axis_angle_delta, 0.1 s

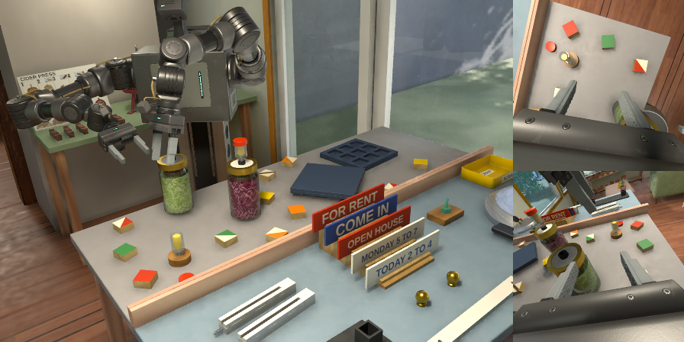R 561 -44 197, 59 71 -38, 75 -66 -6, 72. L 684 90 237, 32 -14 -94, -68 -72 -12, 72. Base. Camera 1856 521 737, -90 -14 -41, -12 99 -6

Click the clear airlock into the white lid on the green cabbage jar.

right position: 5.4 -1.2 -0.4; rotation: -0.42 0.54 -0.73 6.0; gripper: 6.9
left position: 3.9 1.0 -1.4; rotation: -0.29 -0.43 0.85 10.5
base: 0.0 0.0 0.0
